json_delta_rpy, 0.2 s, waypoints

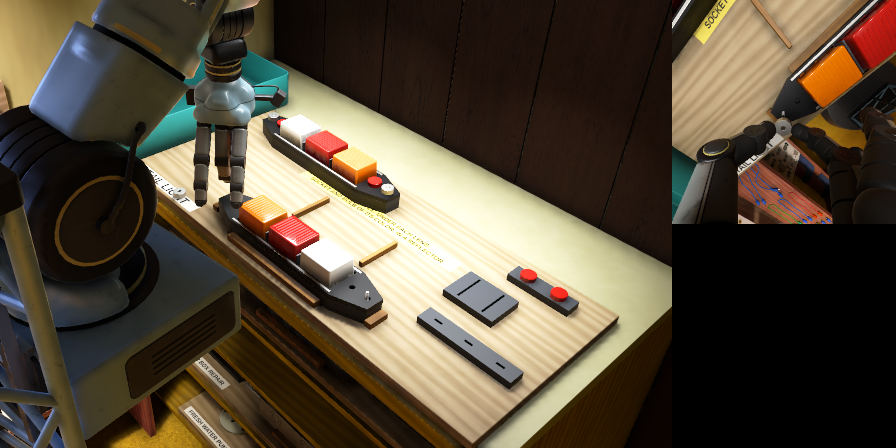R 523 282 123, 0 -1 -100, -80 -60 0, 20, tips 0 -23 176, 30 105 171, 0 20 178, -30 105 171. Base. Camera -222 -559 827, 63 50 -60, 64 -76 4

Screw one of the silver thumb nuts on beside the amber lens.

{"arm": {"position": {"x": -2.5, "y": 3.1, "z": -14.2}, "rotation": {"roll": -0.5, "pitch": -1.7, "yaw": 0.0}, "grip": 0.03, "thumb": {"thumb_x": 0.0, "thumb_y": 3.5, "thumb_z": -1.0}, "index": {"index_x": 0.0, "index_y": 0.2, "index_z": -0.1}, "middle": {"middle_x": 0.0, "middle_y": -6.0, "middle_z": -2.0}, "ring": {"ring_x": 0.0, "ring_y": 1.0, "ring_z": -1.0}}, "base": {"forward": 0.1, "left": 0.0, "turn_left": 0.0}}
